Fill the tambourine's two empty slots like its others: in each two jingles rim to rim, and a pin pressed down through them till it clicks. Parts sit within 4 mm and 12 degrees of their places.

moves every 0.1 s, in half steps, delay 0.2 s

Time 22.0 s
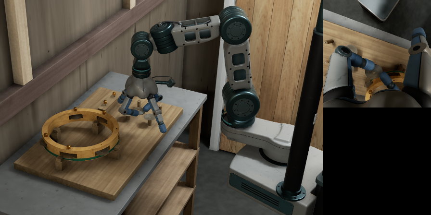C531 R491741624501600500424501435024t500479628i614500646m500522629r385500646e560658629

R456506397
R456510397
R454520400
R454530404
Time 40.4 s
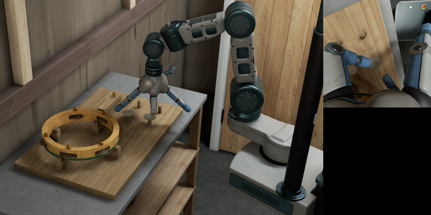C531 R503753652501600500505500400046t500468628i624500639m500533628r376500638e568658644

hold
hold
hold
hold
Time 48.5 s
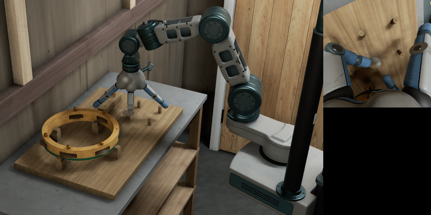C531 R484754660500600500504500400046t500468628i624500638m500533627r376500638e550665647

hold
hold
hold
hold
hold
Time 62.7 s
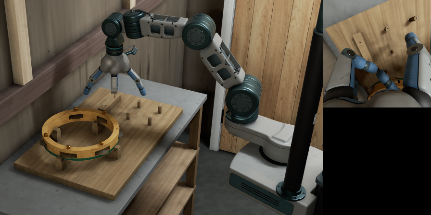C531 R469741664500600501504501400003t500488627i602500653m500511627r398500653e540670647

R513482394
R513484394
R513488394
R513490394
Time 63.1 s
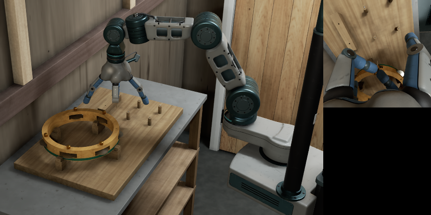C531 R472737641500600501504501400003t500488627i602500653m500511627r398500653e544666637

R511494404
R511498419
R508504442
R506506463
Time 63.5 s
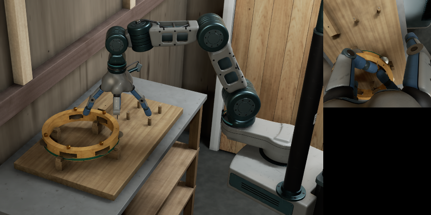C531 R474736621500600501504501400003t500488627i602500653m500511627r398500653e546664628

R503506481
R501504493
hold
hold
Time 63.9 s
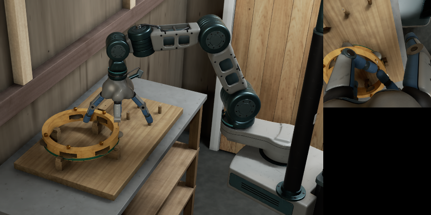C531 R475737616500600500504500400003t500488627i602500653m500511627r398500653e546664626

hold
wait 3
R497500503
R493502505
R492504506
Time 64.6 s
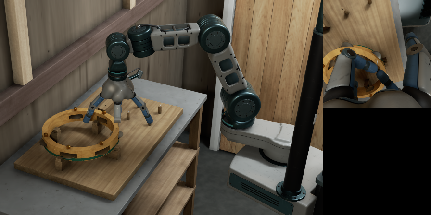C531 R475737616500600500504500400003t500488627i602500653m500511627r398500653e546664626

R493504505
R497504503
R499504503
R500508500
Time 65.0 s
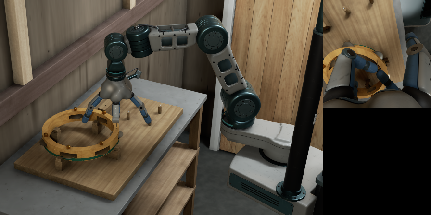C531 R474738617500600500505500400003t500488627i602500653m500511627r398500653e544664626

R500510500
R500510500
R501510502
R500510500
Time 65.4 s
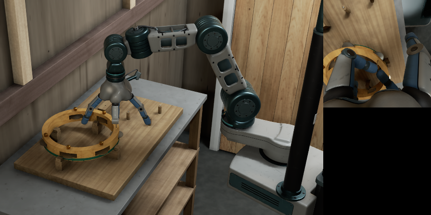C531 R474740617500600500505500400003t500488627i602500653m500511627r398500653e544664626

hold
hold
hold
R501506502t500503497i502500499m500497498r498500499
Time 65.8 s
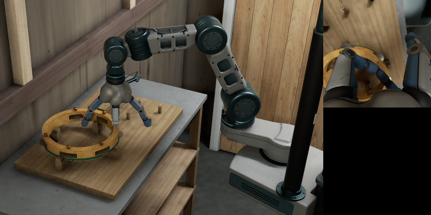C531 R473741617500600500505500400003t500488627i602500653m500511627r398500653e544665626

R501514502t500506494i504500499m500492494r496500499
R500520500t500509491i502500499m500487489r498500499
R500520500i498500501m500487488r502500501
R500524500t500510491i496500502r504500502
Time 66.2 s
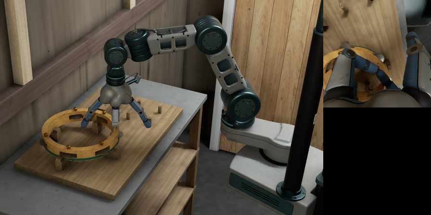C531 R473743617500600500505500400003t500489627i605500652m500511627r395500652e544665627

R501522502i495500503r505500503
R501526502i496500502r504500502
R500530500t500509492i497500502r503500502
R498526501
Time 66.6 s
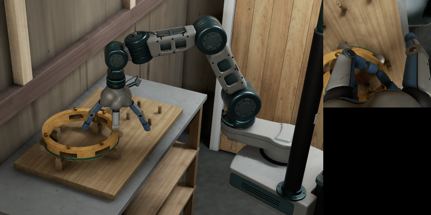C531 R474747617500600500505500400003t500489626i600500655m500511626r400500655e543665627

R499520503
R499518503
Ri500500499m500485487r500500499
hold
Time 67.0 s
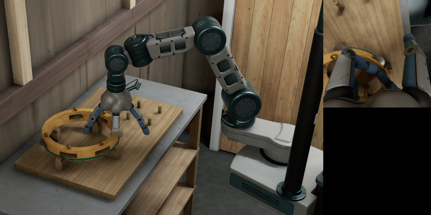C531 R474748617499600500505500400003t500489625i598500656m500512626r402500656e543665627

hold
R501506502t500504497i500500501m500492494r500500501
R501498502t500501500i500500501m500501500r500500501
R501496502t500498500m500502500
Rt500495500m500505500
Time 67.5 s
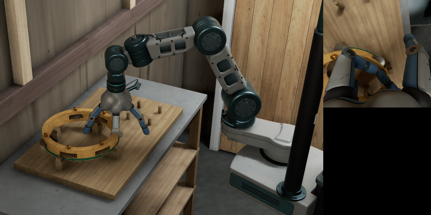C531 R474748617500600500505500400003t500489626i599500656m500512626r401500656e543665627

Rt500493500i507500496m500507500r493500496
Rt500494501i513500492m500505501r487500492
R500498500t500495501i514500491m500505501r486500491
R502484499t500485502i514500490m500515501r486500490
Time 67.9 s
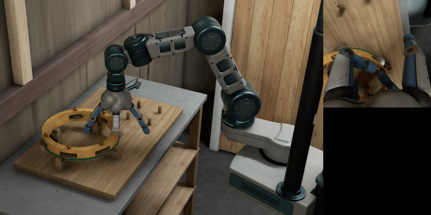C531 R474748617500600500504500400014t500484625i601500654m500517626r399500654e543665627

R502464499t500482510i513500490m500518510r487500490
R509438500i510500492r490500492
R518422501m500508507
R527412501i504500497r496500497
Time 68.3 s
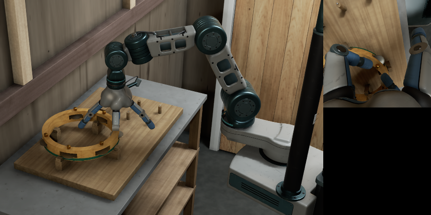C531 R474743617500600500505500400045t500467632i618500643m500532632r382500643e545664627

R533414501i503500498r497500498
R533426501
R529440501
R520460500e515494489
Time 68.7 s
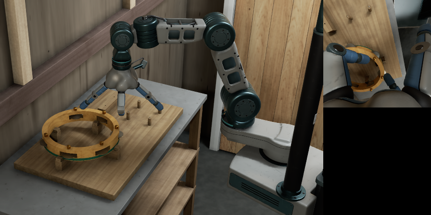C531 R480725617499600500504500400054t500464636i624500638m500537636r376500638e552661627

R512476502e507494482
R506490499e504498485
hold
hold
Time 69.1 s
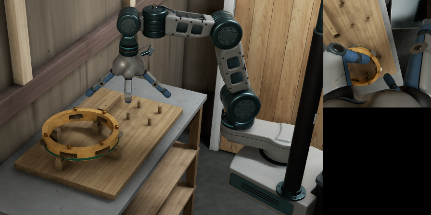C531 R483716617500600500505500400054t500464636i624500638m500537636r376500638e555660625

R500502500
hold
hold
hold
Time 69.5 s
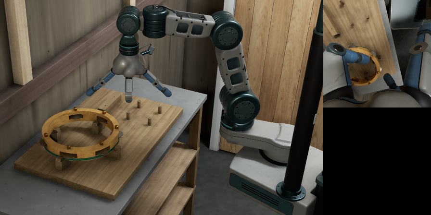C531 R484717617500600500505500400054t500464636i624500638m500537636r376500638e555660624

hold
hold
hold
hold
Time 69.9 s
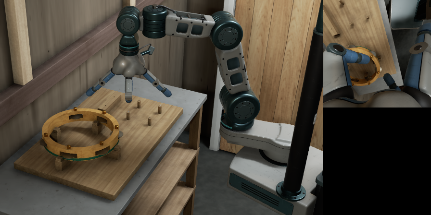C531 R484717617500600500505500400054t500464636i624500638m500537636r376500638e555660624

hold
hold
hold
hold
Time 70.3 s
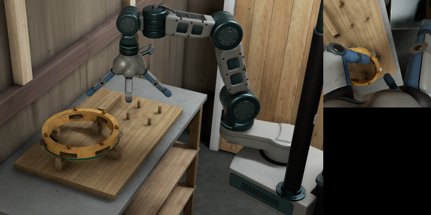C531 R484717617500600500505500400054t500464636i624500638m500537636r376500638e555660624

done
